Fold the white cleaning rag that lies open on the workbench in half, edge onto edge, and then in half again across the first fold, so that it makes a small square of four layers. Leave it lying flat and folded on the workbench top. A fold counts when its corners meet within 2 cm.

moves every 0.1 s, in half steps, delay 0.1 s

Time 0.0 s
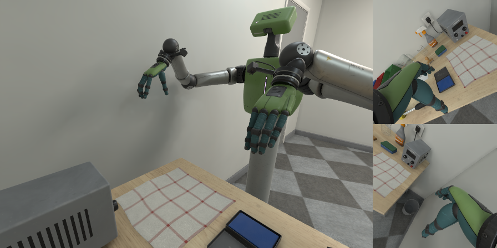C519 R469531442500600500429500430096t515488623i521606624m504606625r487607622l472604602e505526530 L549545351501600500571499571096t515512623i521394624m504394625r487393622l472396602e646525352

hold
Lm500502500
Li498500500m500519499r500511501l500502501
Li496500500m500544485r500542494l502524507
Li495500500m502555462r502563467l506554496
Lm502540456r503550448l507561468
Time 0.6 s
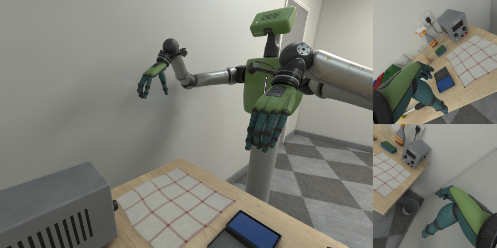C519 R469531442500600500429500430096t515488623i521606624m504606625r487607622l472604602e505526530 L549545351501600500571499571086t515512623i518395624m504428617r487423620l473411608e646525352

Li498500500l505538455
Ll501510466
Lm500501494l500499484
Lm500500495r500500495
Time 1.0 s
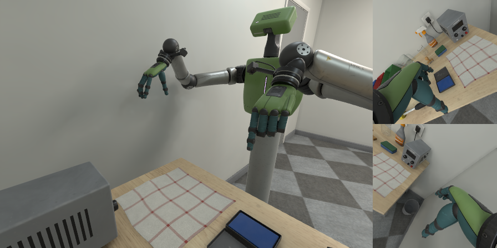C519 R469531442500600500429500430096t515488623i521606624m504606625r487607622l472604602e505526530 L549545351501600500571499571072t515512623i515395624m506457579r490460571l478461564e646525352

Rm500498500 Ll501500497
Ri498500500m500481499r500489501l500498501
Ri496500500m500456485r500458494l502476507 Ll500500499
Ri495500500m502445462r502437467l506446496
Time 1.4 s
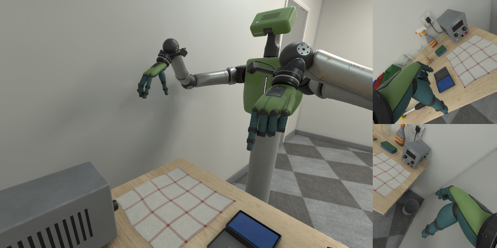C519 R469531442500600500429500430096t515488623i520606624m504594625r487599622l472602603e505526530 L549545351501600500571499571072t515512623i515395624m506457574r490460566l479461560e646525352

Rm502459456r503450448l507439468
Ri498500500m502483469l505462455
Rl501489465
Rm500499494l500500486
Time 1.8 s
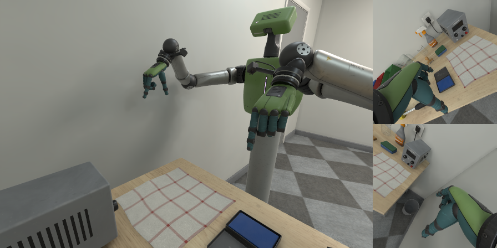C519 R469531442500600500429500430071t515488623i516605624m506544579r490540572l479537570e505526530 L549545351501600500571499571072t515512623i515395624m506457574r490460566l479461560e646525352

Ri500499500m500500496r500501495l500501494
R505508489t500506501i500494501 L496506501t500494501i500505501
R513522473t500511501i500489501 L490516503t500489501i500511501
R520534459t500512501i500486501r500500499 L482524503t500488501i500512501
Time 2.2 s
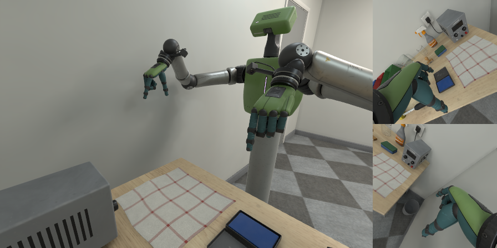C519 R470532440500600500429500430066t515491624i516601625m506544575r490541567l478539560e506526530 L549546351500600500571499571066t515509624i515398625m506457574r490460566l479461560e645526351

R523540454502502499500t500513500i500486500 L479528505500502500500t500487500i500513500
R524544448t500513500i500487500 L476530505t500488500i500513500
R526544444t500513500i500487500 L476534505t500487500i500513500
R528546443500502500500t500513500i500488500 L475536506500502500500t500487500i500513500
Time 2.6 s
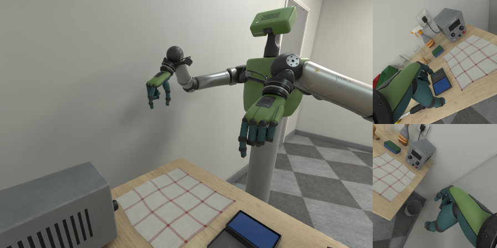C519 R475541429500600501428501430041t515508624i516583625m506544575r490540566l478539560e508529523 L544552352501600500571499570042t515493624i516416625m506457574r490460566l479461560e641532352

R528550443t500511500i500495500 L475536506t500488500i500510500
R528552443i500496500 L476536505500502500500i500505500
R528550443t500500499i500496500m500500499r500500499l500500499 L477538506t500499500i500503500
R526550447500502500500t500504499i500490499m500500497r500500497l501501498e514504468 L477538506t500502500i499500500
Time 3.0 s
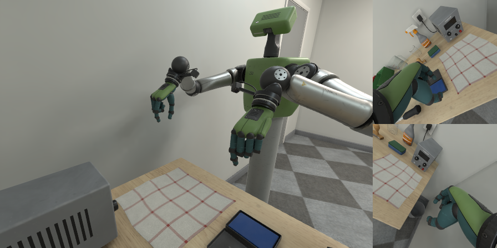C519 R481552417500600501428501431024t515520624i516574625m506544574r490540566l478539560e511534514 L539560353501600501572499569023t515480624i516426625m506457574r490460566l479461560e636539353

R525552453t500499500i499500500m501500500r499500500l501500500e507488475 L479538505502502499500t500498499i500505499r500499499l500500499
R520552459t500505500i500497499m500500501r499500500l501500500e503482480 L481538504t500498500i500501500r500499500l501500500
R519554462499500498500t500500501i500503501r500500501l500500501e504482482 L485540503t500496500i500504500
R517556466499502498500e506482481 L485542503t500491499i500508499m500500497r500500498l500499498
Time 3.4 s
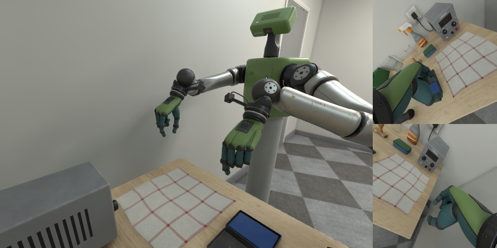C519 R486563407501600501427501431020t515522624i515570625m506543574r490540565l479539559e514533507 L534569354502600501573498568022t515479624i516428625m506457574r490459566l479461559e632544354

R517560468e508486477 L485546503t500498500i500501500m501500500r500501500l500499500
R513560471e510490476 L487544502500502500500t500502500i500496500m500500501l500500501
R512560472e514502475 L490544503t500505501r500500501
R513552476 L490538503
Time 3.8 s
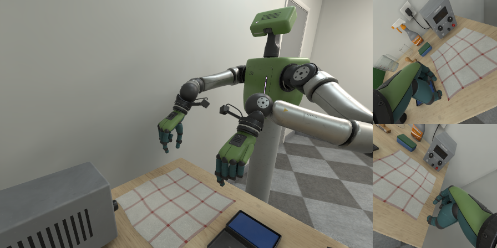C519 R489576400501600501427502432022t515521625i516572626m506543574r490540566l479539560e515529502 L531578355502600501573498568019t515477624i516429625m506457574r490460566l479461560e631549356

R512546479502502499500 L490534503
R508530487 L494522502
R504512495500500500500 L498510501
hold
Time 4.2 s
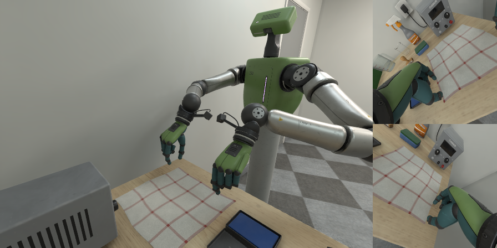C519 R491585396502600502426502433022t515521625i516572626m506543574r490540566l479539560e519533497 L530585355502600501574498568022t515479625i516427625m506457574r490460566l479461560e630552357

R498500501
hold
R500508500 L503508500
R503522500 L507520500
R504532499500498500500 L510530500501500502500
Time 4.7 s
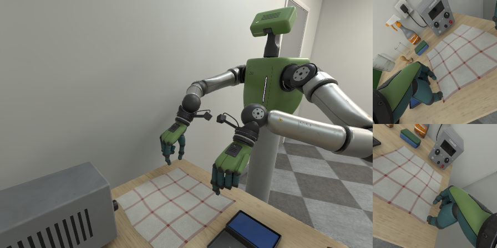C519 R491585396502600501426502433022t515521625i516572626m506543574r490540566l479539560e519533498 L530585356502600501573498568022t515479625i516427625m506457574r490460566l479461560e631552358

R503534500 L510534500
R503534500 L507532500
R500530500 L502528499
R500526500 L500526500
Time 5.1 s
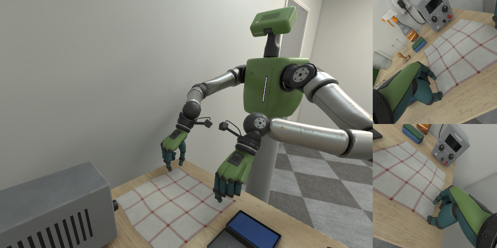C519 R492592396502600502427502432022t515521625i516572626m506543574r490540566l479539560e520537497 L532592356501600502574498568022t515479625i516427625m506457574r490460566l479461560e634553358

R500522500 L500524500
R501516502 L500514500
Ri500501500
Li499500501
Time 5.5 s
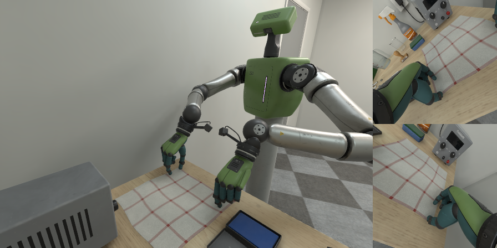C519 R492595396501600501427501432022t515521625i515571626m506543574r490540566l479539560e521539497 L532596355501600502573498568022t515479625i516428625m506457574r490460566l479461560e634555359

hold
R501514502t500502500 Lt500498500i499499501
Rt500503500i500499500 L500508500i500501500
R501512502t500508499i500494499m500500499r500500499l500500499 L500510500t500493499i500506499r500500499l500500499
R501510502t501513497i501488498m500500497r500500497l500500497 Lt500488498i501512498m500500497r500500497l500500497
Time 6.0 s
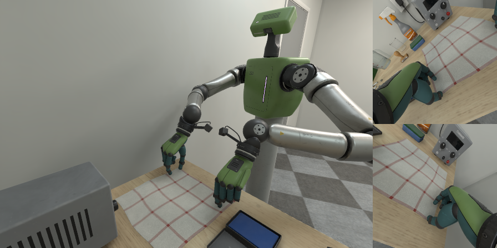C519 R492595396501600500427501432020t515522625i515571625m506544574r490540566l479539560e521539497 L532596355500600501574499568020t515478625i515429625m506457574r490460566l479461560e634555359

Rt501515496i502485497l501500497 Lt501485497i502515497l501500497
Rt501511497i502488497m500500497r500500497 Lt501488497i502513497m500500497r500500497
Rt500507498i501493498m500500497r500500497l501501498 Lt501491498i501508498m500500497r500500497l501499497
Rt500504500m500500497l501500498 Li500506499m500500497
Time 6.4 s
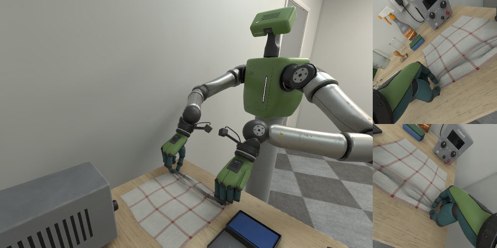C519 R492596396501600501427502432000t516537621i517557622m506544570r490540562l479539556e521539497 L532597355501600502573498568000t516463622i517443622m506457570r490460563l479461557e634555359

Rt500503500i500497500m500500497r500500497l500500498 Lt500496499m500500497r500500497l500500498
Rt500503500i500497500m500500497l500500498 Lt500495499i500504499m500500497r500500497l500500498
Rt500504499i500496499m500500497r500501497l500500498 Lt500494499i501505499m500500497l500500498
Rt500505499i500495499m500500497l500501498 Li501506499m500500497r499499498l500499498
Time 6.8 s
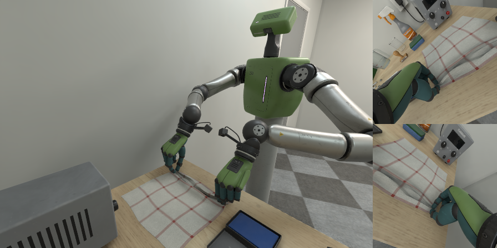C519 R492596396502600501427502432000t516539621i517555622m506544566r490540559l479540554e521539497 L531597356501600502574498568000t516461622i517445623m506457566r491460559l479460554e634555359

Rt500506499r500501498l500501498 Lt500494498i501506498m500499498l500499498
Rm500501498 Lt500492498i501507498m500499498r499499499
Rt501507498i501494498r499501499l500501499 Lm500499499r500499499l500499499
Rm500501499 Lm500499499
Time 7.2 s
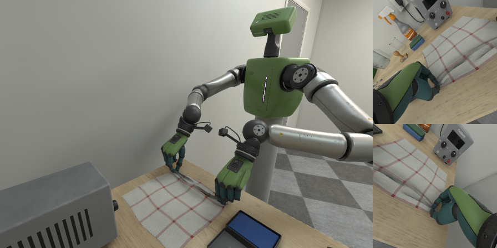C519 R492596396502600501427502432000t516540622i517555623m506544564r490541557l478541552e521539497 L532597356501600502573498568000t516460622i517445623m506456564r490459557l479459552e634555359

Rr500501499 Lt500491497i501508497r500499499
Rr500501499 Li501509497r500499499
R500502500 L502504499
R500492500 L502492499r500499499
R500478500 L500480500
R498466501e491478504 L500466500
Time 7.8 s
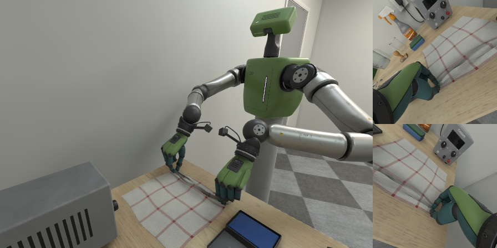C519 R492595396502600502427502432000t516540622i517554623m506545563r490543556l478541551e521539497 L532596355501600502573498568000t516460623i516445624m506455563r490458556l478458551e634555359

R498466501i501494498e491476504 L500466500
R500480500t500507498 L500480500
R502492499 L500492500
Ri501493498
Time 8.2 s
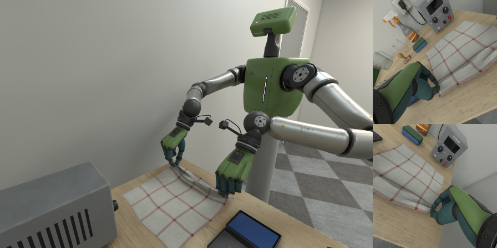C519 R492589396502600501427502432000t516540622i517554623m506545563r490543556l478541551e519535498 L532590356501600502573498568000t516460623i516446624m506455563r490457556l478458551e634553358

hold
Rt500508498
Ri501492497
hold
Rt501509497
Ri502491497
R503482505497500502500 L503482505498500501500
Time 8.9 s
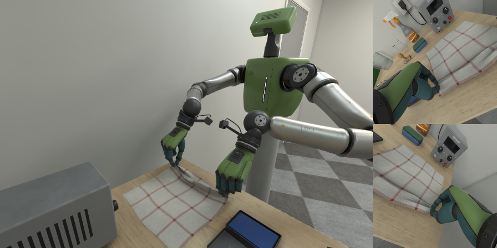C519 R492589396502600501427502432000t516541623i516554624m506545563r490543556l478541551e519535498 L532590356501600502574498568000t516460623i516446624m506455563r490457556l478458551e634553358

R509448516493500507500 L510450515493500505500
R515420524491500511500 L516420523491500509500
R518402529489500513500i501490497 L518404529490500510500
R521398529488500514500e469456547 L519400530490498510500
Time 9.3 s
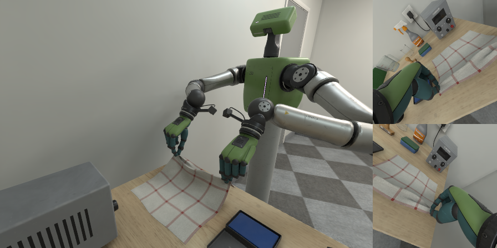C519 R494577399495600496427494432000t516541623i517554624m506545563r490543556l478541551e515532503 L534577359497600497573505568000t516460623i516446624m506455563r490457556l478458551e635549356

R521398532487500512500t501510496i501490496e473454544 L521400532490500510500
R524402534487500512500i501490496e479458542 L524402534491500511500
R526408536489500513500 L527408537491500511500
R528412539488500514500 L528412539490500510500e490472490
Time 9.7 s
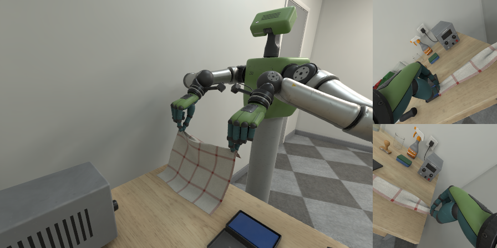C519 R499555406485598486428480433000t515541623i517553624m506545563r490543556l478541551e509523514 L538556366488599489572516567000t516460623i516446624m506455563r490457556l478458551e636543354

R529412541488500514500 L529414541490500510500
R526426536489500513500 L527426535491500509500
R519448526493500507500 L520450525495500506500
R501478504 L500476503
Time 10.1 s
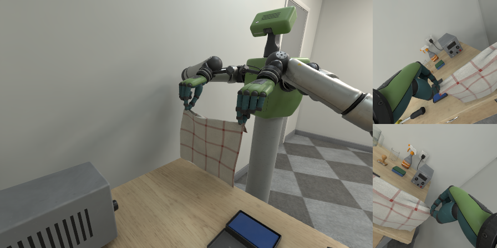C519 R504538414476594477431467436000t515541623i517553624m506545563r490543556l478541551e507516521 L544539373481596482571526566000t516460623i516446624m506455563r490457556l478458551e632538352

R474508477 L472506478
R454530457503500498500e506508474 L452530458502500496500
R446544448505500497500e510512466 L444544449502500496500
R447552450504500495500e512518462 L447552450503500498500
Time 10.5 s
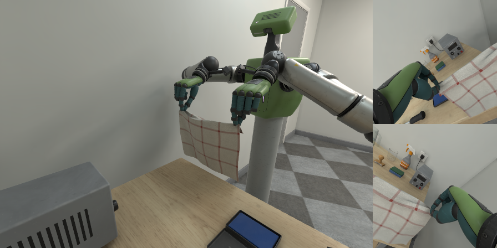C519 R498540409476595478431468436000t515541623i517553624m506545563r490543556l478541551e507516519 L538541368482597482571525566000t516460623i516446624m506455563r490457556l478458551e629539353

R448562451505500494500 L448562451505500497500
R454566457505500494500 L454564457504500495500
R459570460505500494500e516522461 L458568461504500495500
R467562467504500495500e516502467 L465562468505500497500
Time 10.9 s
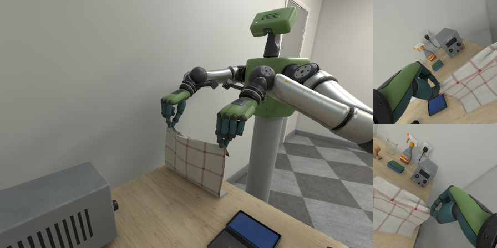C519 R487553399481597483429474434000t515541623i517553624m506545563r490543556l478541551e510521511 L527554358486598486572520567000t516460623i516446624m506455563r490457556l478458551e627545354

R471556474504500495500e515500470 L471554474503500498500
R480538482 L482540481502500499500
R491518491 L491520491502500499500
R499504498500500500500
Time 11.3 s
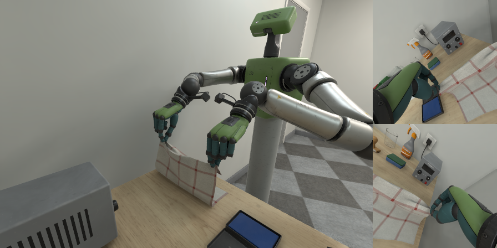C519 R482563394484598485428478434000t515541623i517553624m506545563r490543556l478541551e513522504 L522565353488599488572517567000t516460623i516446624m506455563r490457556l478458551e625549356

hold
hold
hold
hold
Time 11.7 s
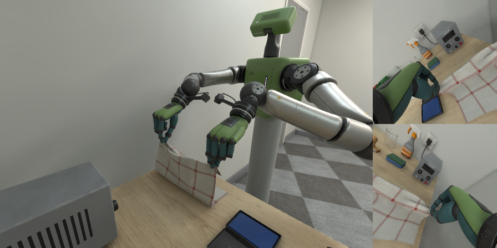C519 R482564394484598485428478434000t515541623i517553624m506545563r490543556l478541551e514522504 L522565353488599488572517567000t516460623i516446624m506455563r490457556l478458551e625549356

hold
hold
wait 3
R468516476493496507500 L474514481495496506500
R437532454488492514500 L448530466488492511500
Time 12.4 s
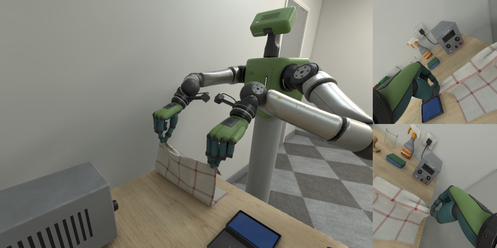C519 R481564393484597484429477434000t515541623i517553624m506545563r490543556l478541551e514522504 L521565353487598488572518567000t516460623i516446624m506455563r490457556l478458551e625549356

R431544449486490515500 L442540463488490511500
R444542456487490512500 L453540469490492510500
R474538481495494506500 L480536490496496505500
R506532508505498497500 L508532511503498498500
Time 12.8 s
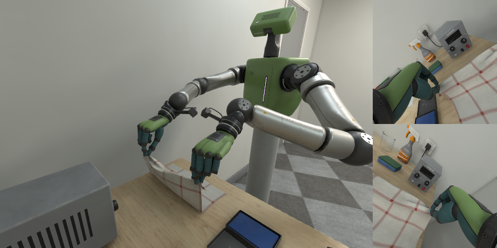C519 R468572383477594474436465431000t515541623i517553624m506545563r490543556l478541551e520529495 L510573345481596480566528570000t516460623i516446624m506455563r490457556l478458551e618555360

R531528532512500489500e483500527 L532528534509500491500
R540526542517500486500 L543526543512500489500
R540526542517500486500 L543528543513500488500
R540528538516500484500 L537530538513500488500
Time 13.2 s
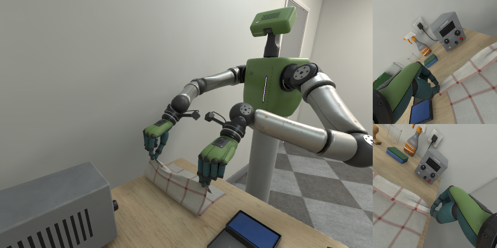C519 R475579390484597483434477428000t515541623i517553624m506545563r490543556l478541551e517530499 L518579353487598486567519572000t516460623i516446624m506455563r490457556l478458551e622557360

R534532534516500484500 L533530536513500488500
R532532531516500484500 L532532534512500486500e513498498
R526526526515500487500 L526528526512500489500
R518520519513500488500t501510497 L518522519510500490500
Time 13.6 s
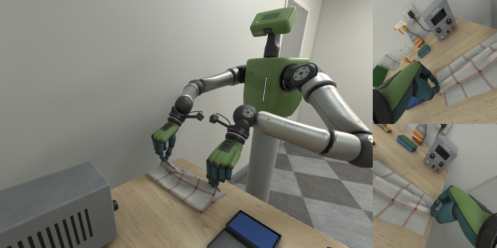C519 R483585398495600494432492427000t515541623i517553624m506545563r490543556l478541551e515532503 L525586361496600495568506573000t516460623i516446624m506455563r490457556l478458551e625557360

R514516512510500490500t501509497i502491497 L514516512509500491500
R509512509507500493500i501492497 L509512509505500494500
Rt500502499i500498499m500500502r500499502l500499501 Lt500496498i501504498m500500502r500501502l500500501
Rt500492501i499507501m500500504r500498506l500499503 L501502502t500505501i500495501m500501505r500502506l501502505
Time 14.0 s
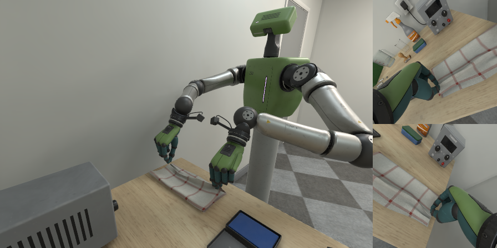C519 R485589401501600501432502427000t515542623i517552624m506545563r490543556l478541551e516533503 L528589363501600501568499573000t516460623i516446624m506455563r490457556l478458551e626557360

R500500500t500486501i498513501m500497508l500499505 Lt499512502i498489502m500503508r500503507
Rt500487501i498513501m500499509l501499504 Lt499513502i498488502m500501508r500501507l501502506
Ri499508501m500500506r500500502 Lt500508501m500500506l500501504
Rm500501503r500500502l500500502 Lt500503500i500497500r500500502l500500502
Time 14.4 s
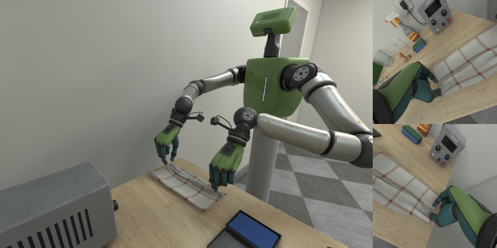C519 R485589401501600501432502427010t515529624i515565625m507543572r490541562l478540556e516533503 L528589363501600501568499573010t515471624i515435626m506457572r490460564l479461558e626558360

Rr500500502l500500502 Lr500500502l500500501
Rt500499501r500500502 Lt500501500m500500501l500500501
R501500502r500500502l500500502 L501498502
Rt500499500i500501499r500500502 Lt500501500i500499500
R501498502i500501500l501500501 L501498502t500501500
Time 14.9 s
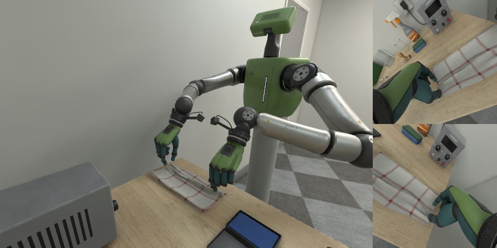C519 R485589401501600501432502427013t515527625i515566626m507544574r490540565l478540559e516533503 L528589364501600501568499573013t515473624i515433626m506457574r490460566l479461560e626558360

R503494500t500498500i500502500 L501496502t500503500i500498500
R500484500t500493500i500507500 L501486502t500508500i500492500
R499478498t500492500i500508500l500499500 L500476500
R500484500 L499482498
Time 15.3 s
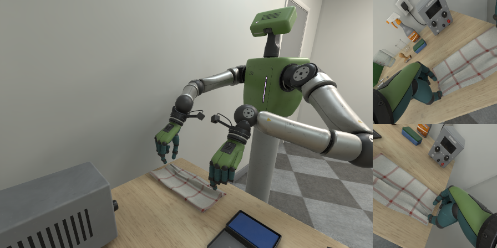C519 R486586401501600501432502427020t515523624i515571625m507544574r490540566l479540559e515532504 L528587364501600501568499573021t515478624i516428626m506457574r490460566l479461560e626557360

R500492500
hold
hold
R508510494495500493500t501503500i500497500 L491510501507502507500t500497500i499503500
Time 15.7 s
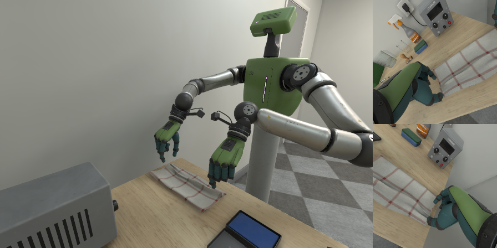C519 R486585401501600501432502427026t515519624i515575625m507544574r490540566l479539559e515531504 L528585364501600501568499573026t515481624i515425626m506457574r490460566l479461560e625557360

R515518490489502488500t500505500i500495500e499514506 L480520502514502512500t500495499i500505499r500500499
R515524490488504487500t501514498i501487498m500500498r500500498l500501498 L477526502515502514500t501486498i501513498m500500498r500500498l500500498
R513526493489504488500t500503500i500496500m500500501r500499500l501500500 L480526502512502513500t500496500i500504500m500499500r499500500l501500500
R508530497493502493500t500505499i500494499m499500500r500499500 L490530503i500501500
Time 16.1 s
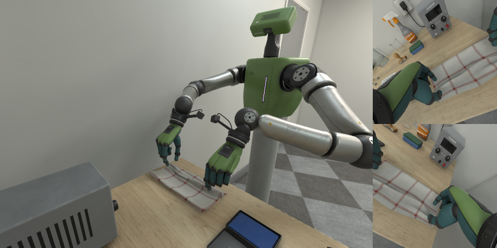C519 R489589399509599494431502428013t515527623i516567625m507544573r490540565l478539558e515534504 L524590364493599510569498572013t515473623i516434624m506457573r490460565l479461559e627558361

R502530499t501512497i502487496m500500498r500500498l500500499 L497530502t500490498i501510498m500500499r500499499l500500499
R500528500t500500501i500499500m500500501r500501500l500500501 L500528500t500499500i500502500m500500501r501500500l500500501
R500522500t500492502i499509502l500500501 L500522500t500497499i500504499m500501500l500500499
R499512498t499489502r500500502 L500512500t500503501i499498501l501500500
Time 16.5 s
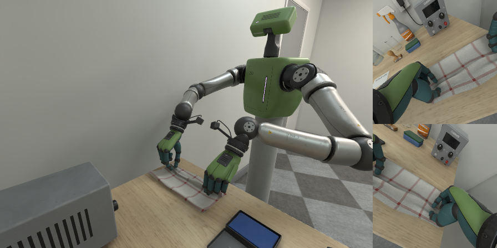C519 R489595399511599492430502428006t516532623i516561624m506543573r490540565l479539559e516538505 L523596365491599511569498572007t515469623i516438624m506456574r490460565l479461559e628561362

R499504498t500495501i499505501 L499504498t500504501i499496501
R497504500t500494500i499508500 Lt500510501i499490501m500500501r499500500l500500501
R497504500t500497500i499506500 L498504497t500506501i500493501
R497504500t499491499i499512500 Lt500512501i500488501
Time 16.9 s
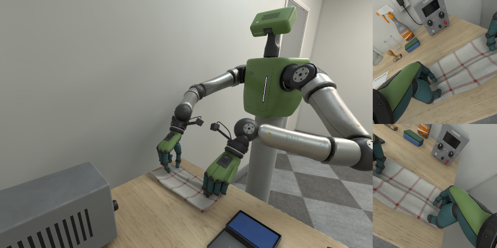C519 R489595398511599492431502428019t516523624i515569625m506544575r490540566l479539560e517539504 L523596364491599511570498572013t515473624i515433625m507457574r490460566l479461559e628561363

R496504498t499495500i499508501 L499504498t499508501i499493501
R496504498t499490500i499513501 L498504497t499513500i499487500
R497504495t500494500 L497504495t499508500i499493500
R495504496t500495500i500513499 L497504495t500513500i500488500
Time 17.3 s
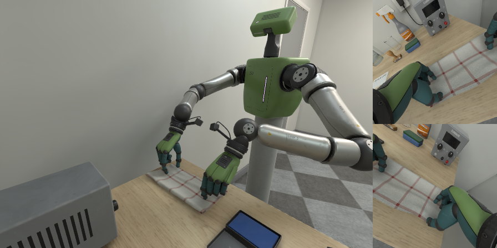C519 R488595398511599491431501428031t514515624i515578625m506544575r490540566l479539560e517539504 L522596364491599511570499572026t515482624i515424625m507457575r490460566l479461560e628561363

R495504496t501500500i500509499 L497504495t500509500i500492500
R493504497t500497500i500510499 L497504495t500513499i500487499
Rt500498500 L498504497i500489499
R497500500i500504500 L499500498t500501500
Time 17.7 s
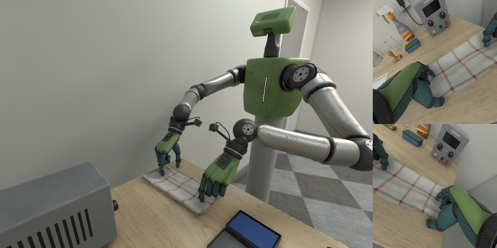C519 R487595397511599491431501428040t515512624i515589625m506544575r490540566l479539560e518539502 L521596363491599511570498572044t515494624i515413625m507457575r490460566l479461560e627561363

R499494498t500501500i500497500 L499494498t500496501i500502501
R499478498t500504500i500494501m500500499 L499478498t500493501i500507501
R500462500t501512500i501486501m500500497r500500498l500501498 L500462500i500507501
R501454502t500501500i500494500m499500500r499500500l500501500 L501454502t500496500i500505500
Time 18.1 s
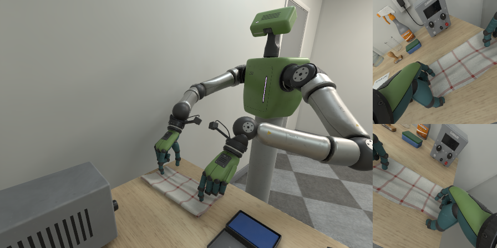C519 R487592397511599492430502428037t515513624i515586625m506544574r490540566l479539560e517538502 L521593363491599511569498572041t515492624i515414625m507457575r490460566l479461560e627561362

R501454502t500502500i500495500m500500501r499500500l501500500e489472505 L503456500t500496500i500504500
R500472500t500495500i500501500r500500501l500499501 L502472499t500498500
R500490500 L500490500t500489499i500511499m500500498r500499498l500500498
R502500499 Lt500499500i500502500m500499500r501500500l501500500
